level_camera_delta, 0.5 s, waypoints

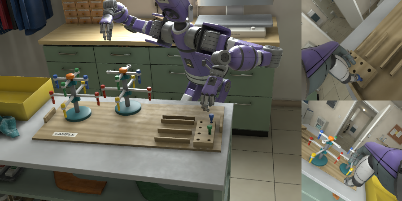R -296 628 1921, -6 93 -37, -16 -38 -91, 46, tips 15 16 124, 24 77 125, 6 77 125, -10 40 66. L 191 806 1379, -1 100 0, 53 0 85, 28, tips 14 -25 125, 24 -68 126, 6 -68 126, -10 -40 66. Base. Camera 934, -4 48 88, 100 9 0

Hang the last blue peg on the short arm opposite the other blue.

R500501500500500500499t500500500i500500500m500500500r500500500 L516519496500502500499t500500500i500500500m500500500r500500500 B500500500
